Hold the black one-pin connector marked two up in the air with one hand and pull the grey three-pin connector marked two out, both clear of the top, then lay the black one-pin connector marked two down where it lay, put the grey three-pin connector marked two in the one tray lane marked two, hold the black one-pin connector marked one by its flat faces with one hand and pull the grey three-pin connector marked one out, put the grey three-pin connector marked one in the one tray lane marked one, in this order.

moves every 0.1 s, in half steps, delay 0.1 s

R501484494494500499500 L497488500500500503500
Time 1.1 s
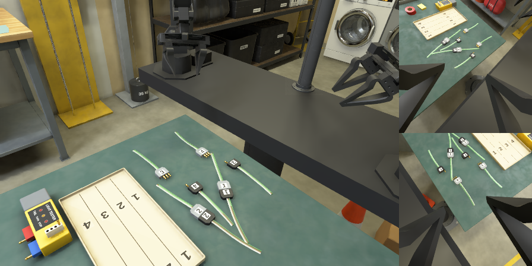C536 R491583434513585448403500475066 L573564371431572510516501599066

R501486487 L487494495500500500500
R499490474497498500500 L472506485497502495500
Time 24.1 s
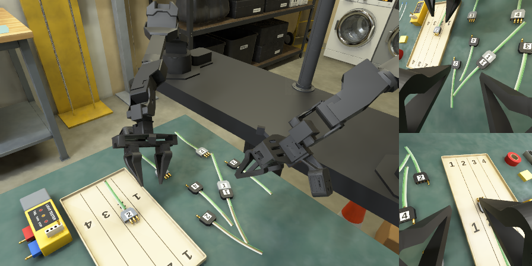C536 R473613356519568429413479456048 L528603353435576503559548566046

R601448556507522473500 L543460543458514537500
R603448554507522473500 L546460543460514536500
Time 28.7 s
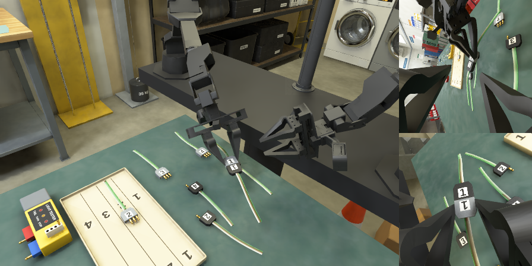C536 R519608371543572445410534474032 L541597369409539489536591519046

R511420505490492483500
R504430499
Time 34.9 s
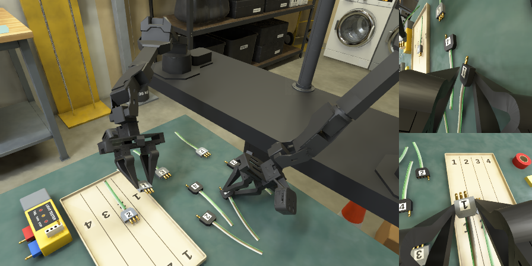C536 R468612352531569435422479441032 L521626361427568500565571527021

R505474487
L490492497500500503500
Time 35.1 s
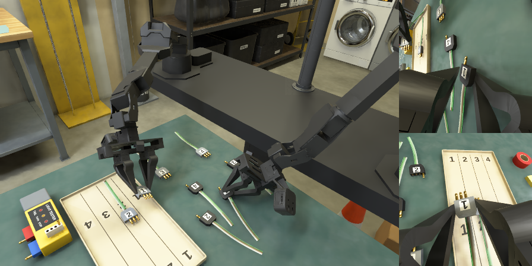C536 R468614351530569434423477441032 L520626361426568501565571527021

hold
hold
R510484490493498500500 L501478504499502506509
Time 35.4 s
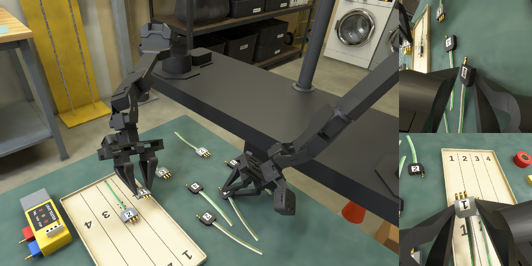C536 R468614351530569434423477441032 L520626361426567501565571527021

R515502490 L509464513500504507500
R517516490496498501500 L528454519
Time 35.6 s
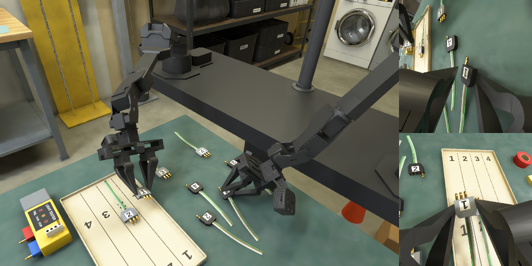C536 R468614351530569434423477441032 L520626361425567501564572527030

R519522492 L537432520501502504518
R517516493 L543408519
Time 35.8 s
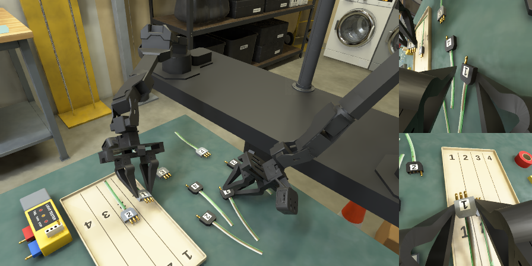C536 R468617350530569434423476441032 L522625362426567501565571526030

R511502492 L553394512501500509500
L558396503501498512500
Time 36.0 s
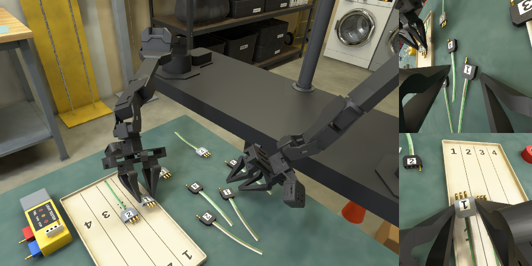C536 R469621351530569434423477440032 L525620363426567501565571526048

R505486494494500499510 L560406494498498514500
R505482494494500499505 L550428491
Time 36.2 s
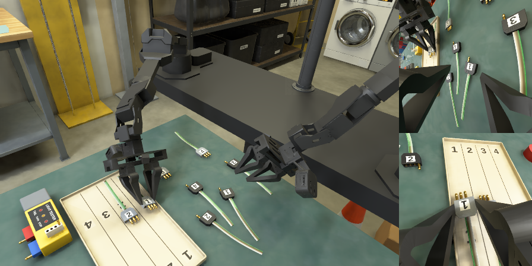C536 R470622350530569434423477440032 L530613364425566501564572527048

L536448492498498511500
L519464492
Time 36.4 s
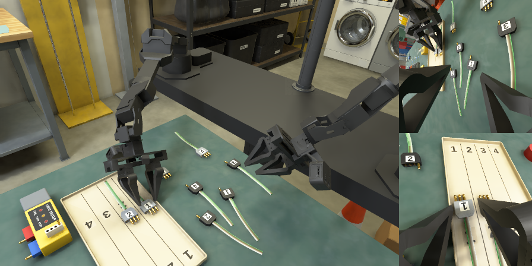C536 R470623350530569434423477441037 L535608363423564501562574526048

L508474494
hold
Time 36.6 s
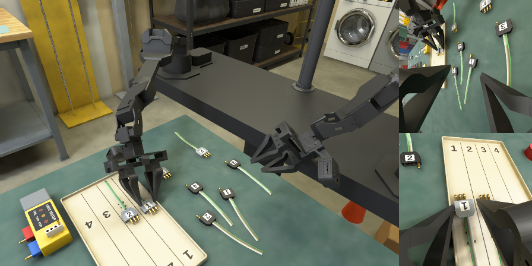C536 R470623350530569434423477441037 L537606363423563500561574526048

hold
hold
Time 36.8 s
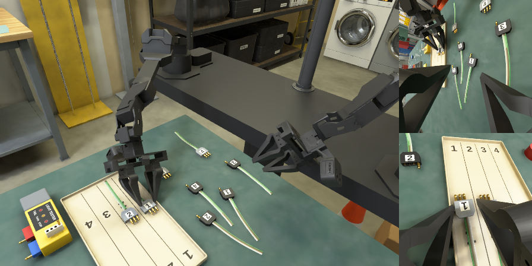C536 R470623350530569434423477441036 L538606363423563500561575527048

hold
R499444496494500502500
R493416497491500501500
R488390501491502501500
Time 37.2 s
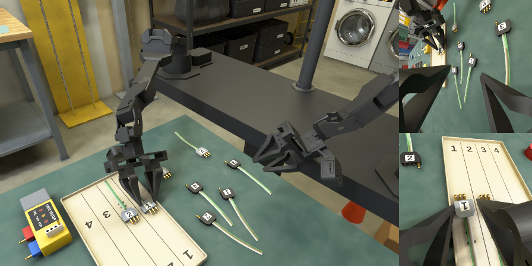C536 R470623350530569434423477441036 L538606363423563500561575527048

R482364503488502501500
R477348512
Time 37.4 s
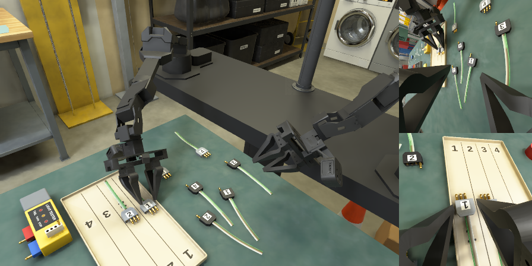C536 R470621351530569435423478440037 L538606363423563500561575527048

R475344523487502502512
R472346537
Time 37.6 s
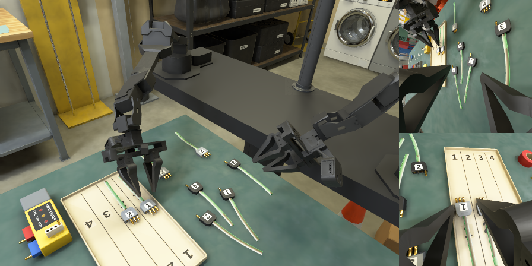C536 R469614352530569434423477441037 L538606363423563500561575527048

R474348546
R475358547
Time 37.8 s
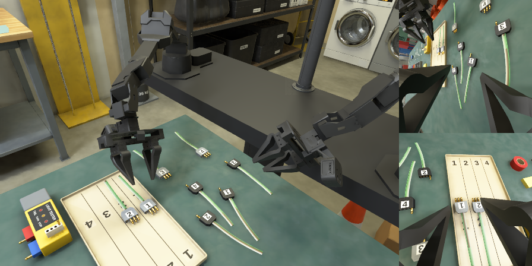C536 R468607355530569434423477441049 L538606363423563500561575527048

R477374543
R482396533490502503500
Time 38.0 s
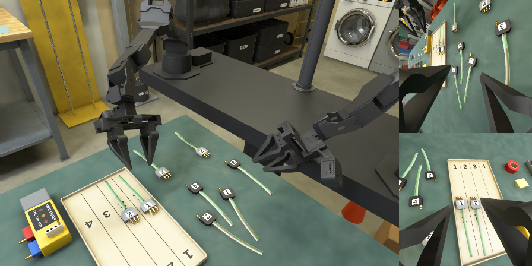C536 R466599359530568434423476441049 L538606363423563500561575527048

R487414524490502503500
R492428513
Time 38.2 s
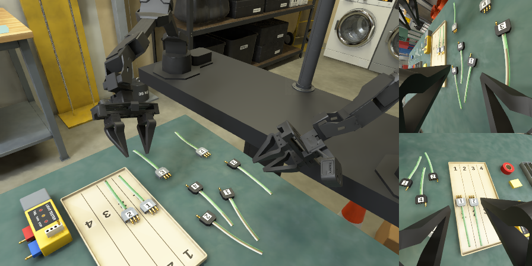C536 R465595362530568433423476441049 L538606363423563500561575527048

hold
hold
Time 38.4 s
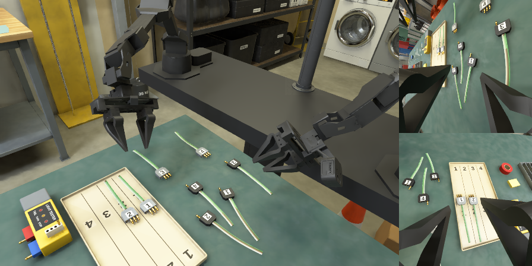C536 R465593364530568433423476441049 L538606363423563500561575527048

hold
hold
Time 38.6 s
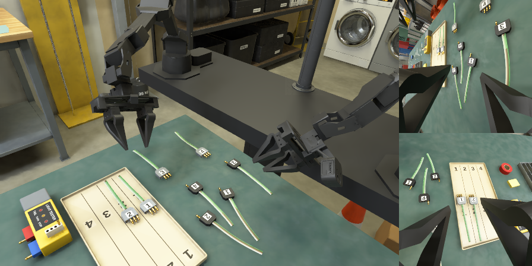C536 R465593364530568433423476441049 L538606363423563500561575527048

hold
hold
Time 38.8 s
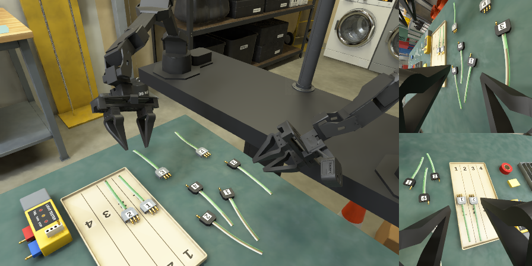C536 R465593364530568433423476441049 L538606363423563500561575527048

hold
hold
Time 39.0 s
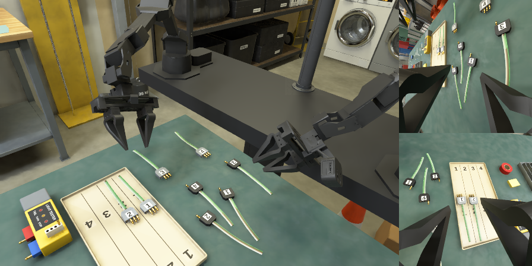C536 R465593364530568433423476441049 L538606363423563500561575527048

hold
hold
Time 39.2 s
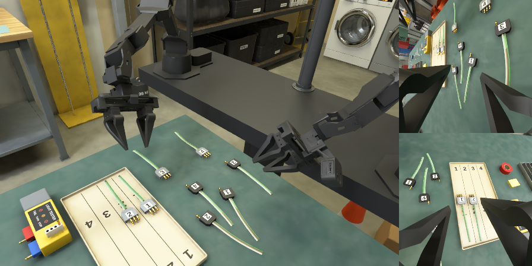C536 R465593364530568433423476441049 L538606363423563500561575527048

done
